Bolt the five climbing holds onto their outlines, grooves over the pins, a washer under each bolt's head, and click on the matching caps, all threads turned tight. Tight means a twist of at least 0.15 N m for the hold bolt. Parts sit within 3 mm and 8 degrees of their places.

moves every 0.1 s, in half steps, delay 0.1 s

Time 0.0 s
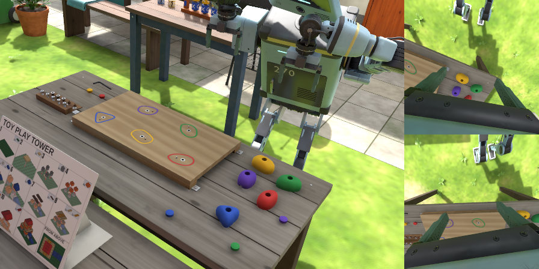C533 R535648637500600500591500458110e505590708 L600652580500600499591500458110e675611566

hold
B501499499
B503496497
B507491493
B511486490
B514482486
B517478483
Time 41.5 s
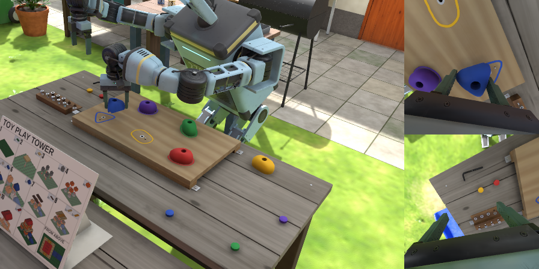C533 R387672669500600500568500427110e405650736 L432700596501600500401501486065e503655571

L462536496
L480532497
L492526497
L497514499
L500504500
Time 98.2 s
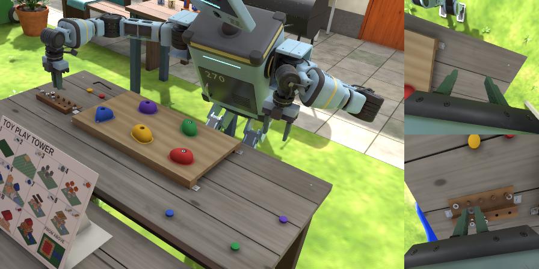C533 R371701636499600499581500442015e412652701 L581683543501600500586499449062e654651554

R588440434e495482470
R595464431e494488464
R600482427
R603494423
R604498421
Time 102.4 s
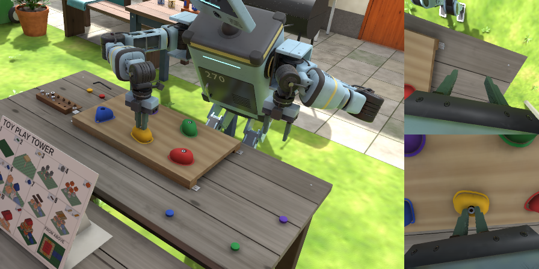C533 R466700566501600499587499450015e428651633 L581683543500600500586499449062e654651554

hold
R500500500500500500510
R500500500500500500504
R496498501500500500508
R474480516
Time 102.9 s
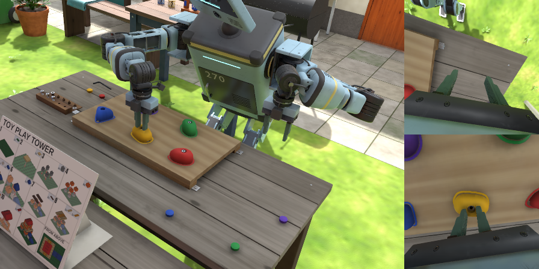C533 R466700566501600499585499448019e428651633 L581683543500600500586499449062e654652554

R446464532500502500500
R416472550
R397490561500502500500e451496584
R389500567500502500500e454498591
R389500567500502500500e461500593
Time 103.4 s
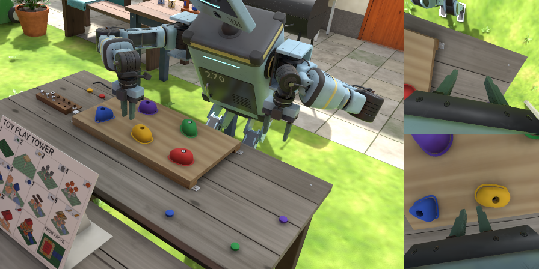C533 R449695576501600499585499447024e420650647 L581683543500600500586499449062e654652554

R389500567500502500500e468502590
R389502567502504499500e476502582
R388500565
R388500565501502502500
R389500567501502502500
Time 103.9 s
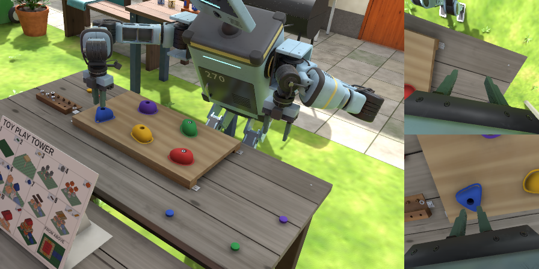C533 R419695594501600499583499445024e412650670 L581683543500600500586499449062e654651554

R389500567500504500500
R389500567e497496553
R389502567501502502500e499496541
R392510564501502502500e500498534
R397522561
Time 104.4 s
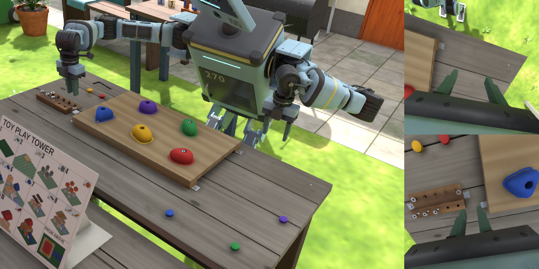C533 R386695613500600499582500443024e411650687 L581683543500600500586499449062e654651554

R411536554
R430542540
R453538527
R472524515
R488510507
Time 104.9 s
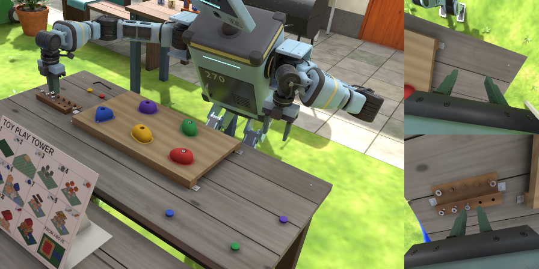C533 R367705625500600500582500442024e411653689 L581683543500600500586499449062e654652554

hold
hold
R500510500500502500500
R500518500
R500522500
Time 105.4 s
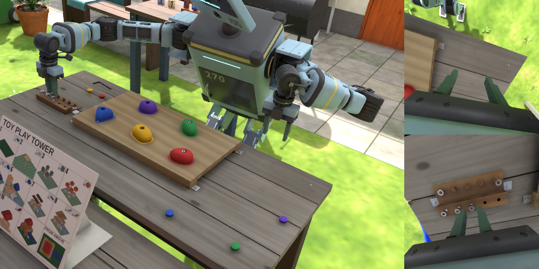C533 R366707626500600500581500442024e411653689 L581683543500600500586499449062e654652554

R502520499
R502514499
R500506500500500500484
hold
hold
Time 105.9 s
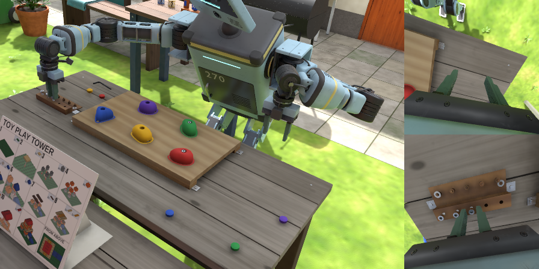C533 R367710625500600500581500442011e411655689 L581683543500600500586499449062e654652554

hold
R500494500
R500468500
R505438496
R528418483
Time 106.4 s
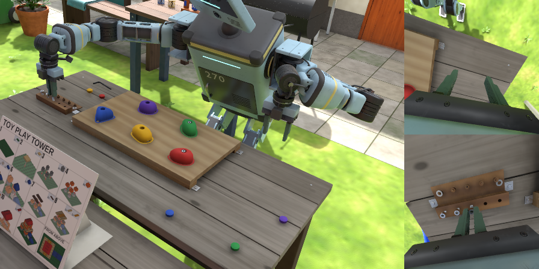C533 R367704625500600499581500442011e411653689 L581683543501600500586499449062e654652554

R556416467e500470496
R582432451
R598456443
R606480437
R608494436
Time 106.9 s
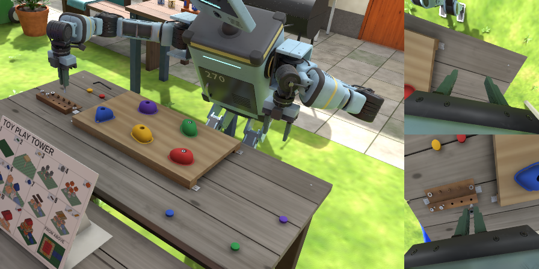C533 R388688612499600499581500442011e411649685 L581683543501600500586499449062e654651554

R612500435e502494461
R614500434e504492449
R613500432e506494440
R613502432e510498432
R611500433e515496423
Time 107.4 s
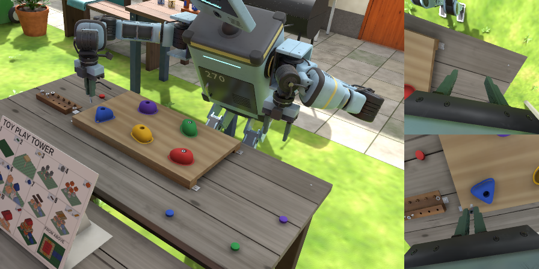C533 R416689596500600500581500442011e411648674 L581683543501600500586499449062e654651554

R612500435e520496419
R612500435e526494417
R612500435e532496412
R609498434e539496412
R605500438e545492416
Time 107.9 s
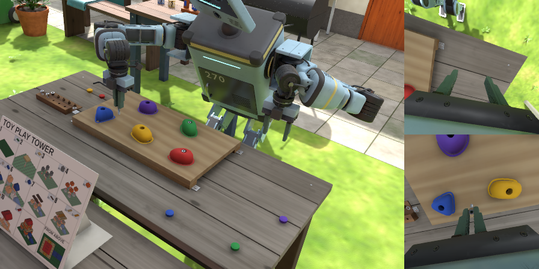C533 R446689579500600500581500442011e417646652 L581683543501600500586499449062e654652554

R591498447
R571500457
R547506473
R530500482
hold
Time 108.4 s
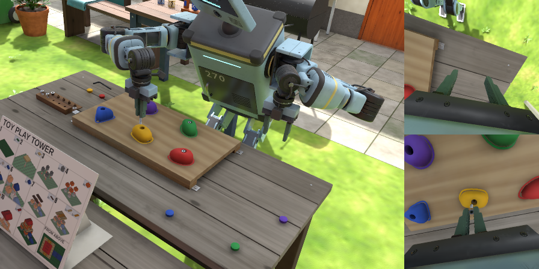C533 R465689567501600500581499442011e428645635 L581683543501600500586499449062e654651554

R504500499
hold
hold
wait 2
R500524500
R500546500
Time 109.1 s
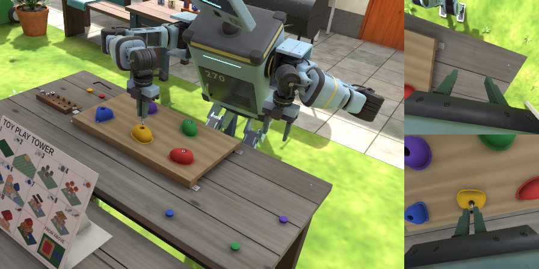C533 R466689567501600499581499442011e428646633 L581683543500600500586499449062e654651554

R498546501
R500532500
R500528500
R500528500
R500518500
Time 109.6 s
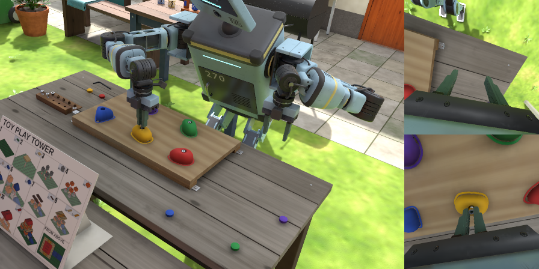C533 R466699567501600500581499442011e428652634 L581683543500600500586499449062e654651554

hold
hold
R500500500
R500498500500500500507
R500496500
hold
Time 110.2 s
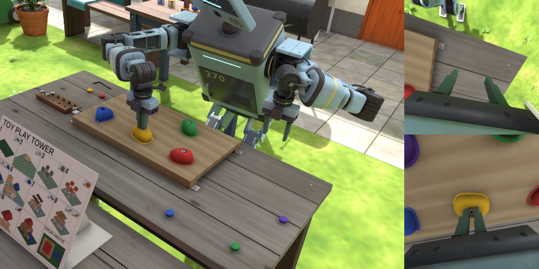C533 R466700567501600499581499442018e428652634 L581683543500600500586499449062e654651554

hold
R496496501500500500508
R474480516
R450466537e468478545
R421472556e452482575
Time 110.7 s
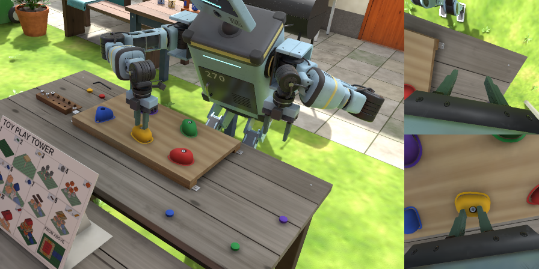C533 R463697569501600499581499442026e425650638 L581683543500600500586500449062e654651554

R403490570e449494591
R393500578
R393500578
R395502577
R395500577
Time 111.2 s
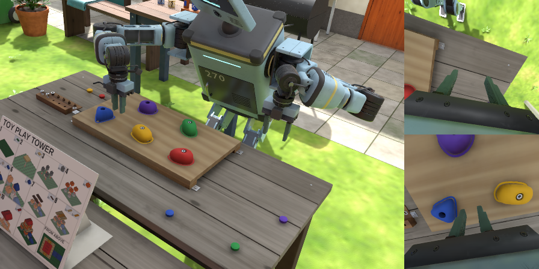C533 R436695588501600499581499442026e413650664 L581683543500600500586499449062e654651554

R395500577
R395500577e489498588
R395500577e494496584
R396500575e499498574
R396500575e503504568
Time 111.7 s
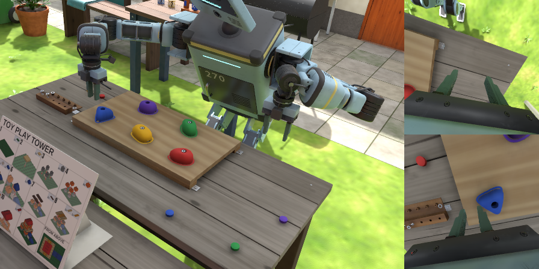C533 R408695609500600499581499442026e411650688 L581683543500600500586499449062e654652554

R394498576e504500561
R395502577e506502547
R397502577e504500539
R396506575
R400514573
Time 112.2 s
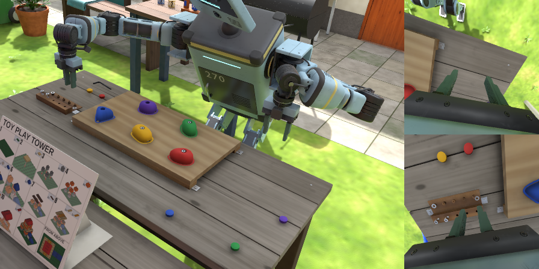C533 R383695628500600499581499442026e412651699 L581683543500600500586499449062e654651554

R408532566
R421550556
R443558541
R466554524
R485542510
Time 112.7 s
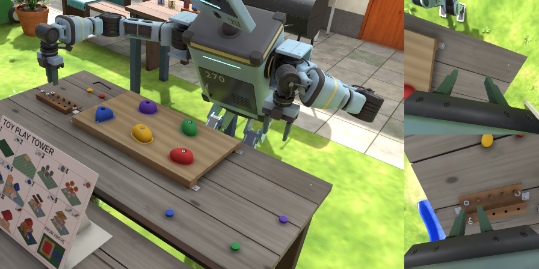C533 R360706645500600500581500442026e412654701 L581683543500600500586499449062e654652554

R496528501
R499514498
R501506497
hold
hold
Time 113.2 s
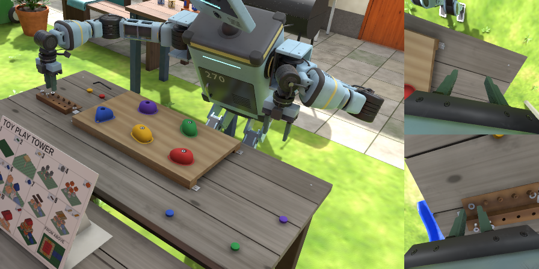C533 R359712645500600500581500442026e412655701 L581683543500600500586499449062e654652554

R500508500
R500518500
R500522500
R500520500
R500512500
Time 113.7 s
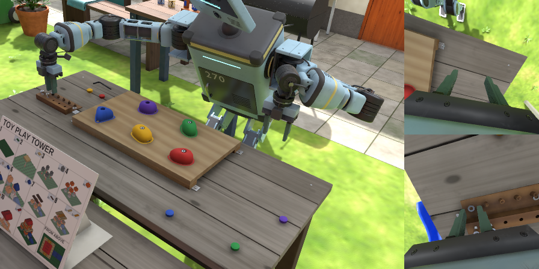C533 R359715645500600500581500442026e412656701 L581683543500600500586499449062e654652554

hold
R500500500
R500500500500500500486
hold
hold
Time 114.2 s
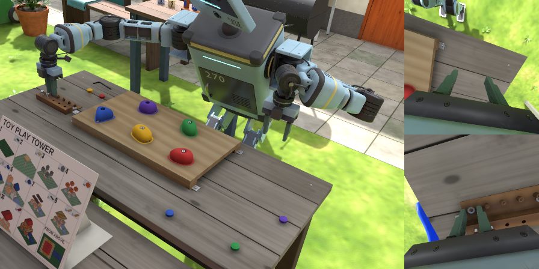C533 R359716645500600500581500442017e412656701 L581683543500600500586499449062e654652554

hold
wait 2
R504460499
R514422497e502476512
R545408489e504472522
R577416478
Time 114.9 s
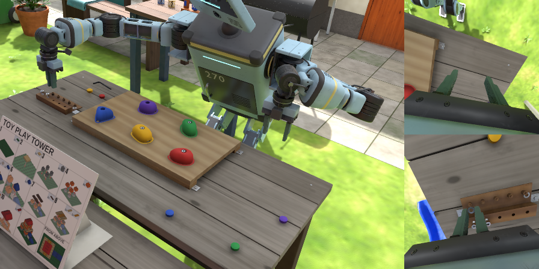C533 R363703644499600499581500442015e413652704 L581683543500600500586499449062e654651554

R596428471
R606440469
R614462466
R620482466
R625496464
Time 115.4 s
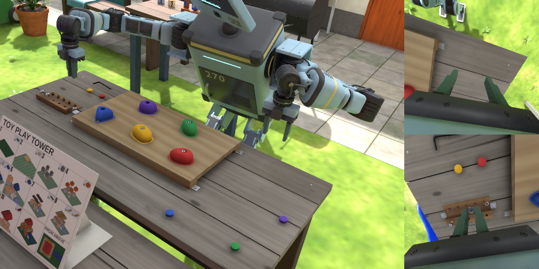C533 R388690637499600499581501442015e414650708 L581683543501600500586499449062e654651554

R627500463
R627502463e493494477
R629502463e490490463
R629502463
R627502463
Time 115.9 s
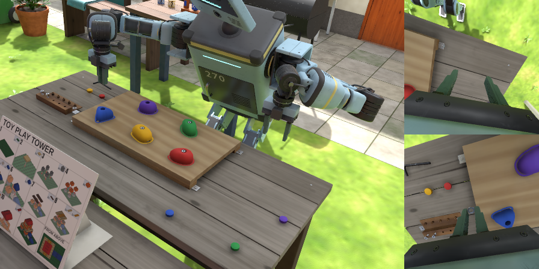C533 R425690626499600500581500442015e412649701 L581683543501600500586499449062e654651554

R625500462
R623502463e493492415
R612502467e497490415
R597500473e503486419
R577500478
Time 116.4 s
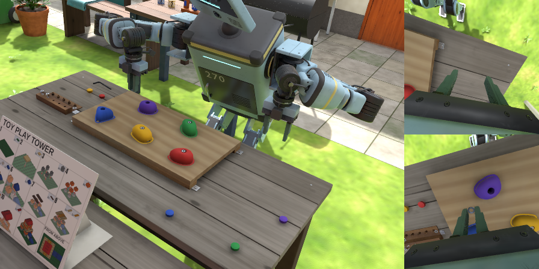C533 R453690618500600500581500442015e411648684 L581683543501600500586499449062e654651554

R560500483
R541502488
R525500492
hold
R502500499
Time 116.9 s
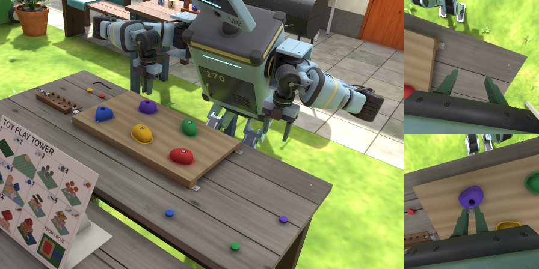C533 R465690615501600500581499442015e412646670 L581683543501600500586499449062e654651554

hold
hold
R500532500
R500560500
R500554500
R500530500
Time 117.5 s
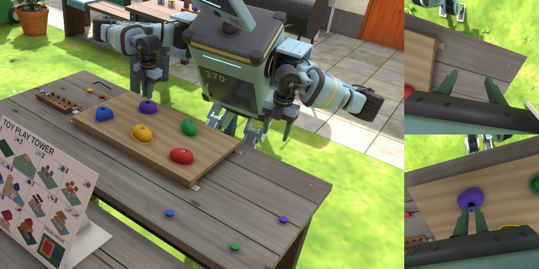C533 R465698615501600500581499442015e412650671 L581683543500600500586499449062e654651554

R500514500
hold
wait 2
R500500500500500500510
R500500500500500500504
R484488502500500500509
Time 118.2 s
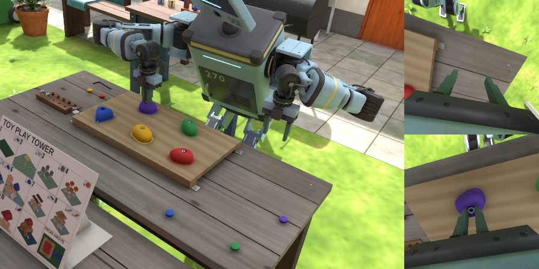C533 R465700615501600499581499442015e412651671 L581683543500600500586499449062e654651554

R455470507
R421466512
R393482518
R375496521e498498589
R371502520
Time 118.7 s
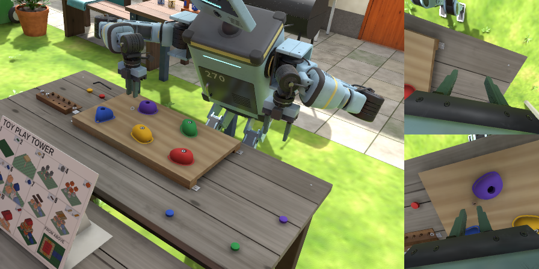C533 R443695618501600499581499442024e411650688 L581683543500600500586499449062e654651554

R370500519
R372500518
R372500520
R372500520
R370500519
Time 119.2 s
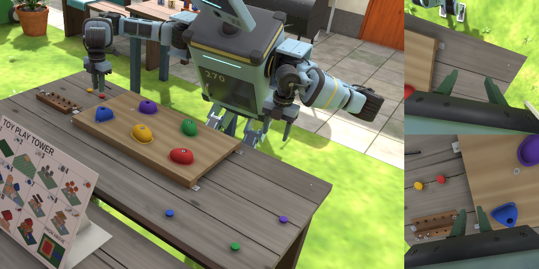C533 R408695623501600499581499442024e412651700 L581683543500600500586499449062e654651554

R370500519
R374502517e497496486
R375506516e495492476
R385514515
R402526512
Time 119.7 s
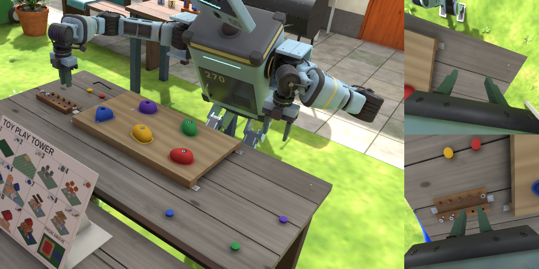C533 R375697629501600500581499442024e411651696 L581683543500600500586499449062e654652554

R422534509
R440538506
R458530501
R474522499
R487512499
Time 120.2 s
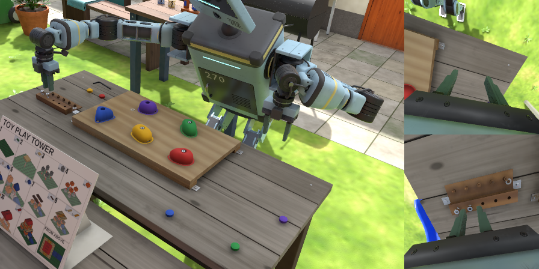C533 R360705631500600500581500442024e411653689 L581683543500600500586499449062e654652554

R496504500
hold
hold
hold
R500510500
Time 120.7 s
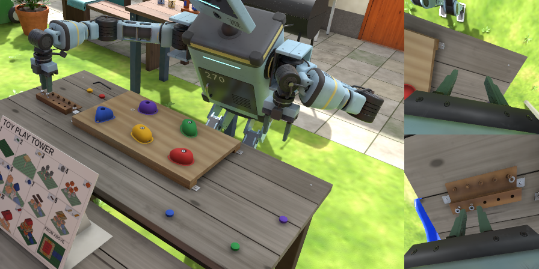C533 R359705631500600500581500442024e411653688 L581683543500600500586499449062e654652554

R500518500
R500524500
R499520498
R500512500
R500504500500500500484
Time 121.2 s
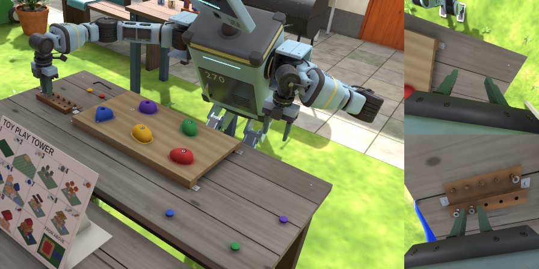C533 R359710631500600500581500442024e411655688 L581683543500600500586499449062e654652554

hold
hold
hold
R500496500
R500470500500500500497
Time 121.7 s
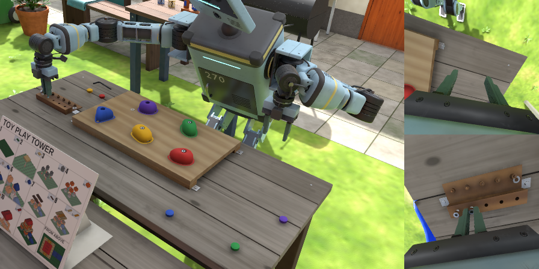C533 R359710631500600500581500442011e411655688 L581683543500600500586499449062e654652554

R506440498
R535418495
R565416492e502470532
R592432488
R610456485
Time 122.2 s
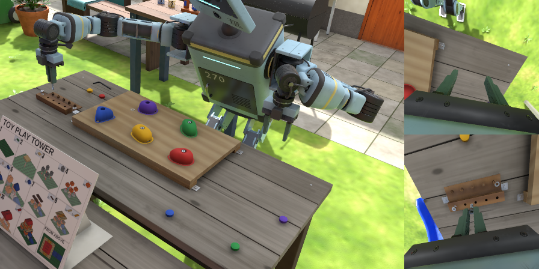C533 R371691629499600499581500442011e411649694 L581683543500600500586499449062e654652554

R622480483
R628494482
R630500481
R630502481
R630502481e498494490
